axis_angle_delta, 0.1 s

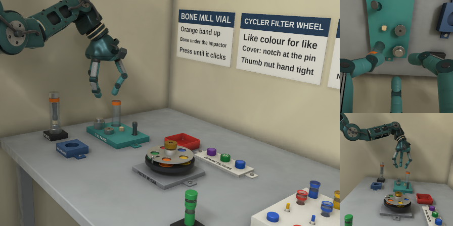R 621 -19 983, 0 0 -100, -66 75 0, 45, tips 0 -31 152, 26 15 152, -26 15 152. Camera -219 -657 1230, 86 43 -28, 46 -89 5

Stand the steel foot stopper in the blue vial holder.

position: -0.1 0.5 -1.1; rotation: 0.00 0.00 -1.00 4.5; gripper: 4.5; index: 0.0 0.0 0.0; middle: 0.0 0.0 0.0
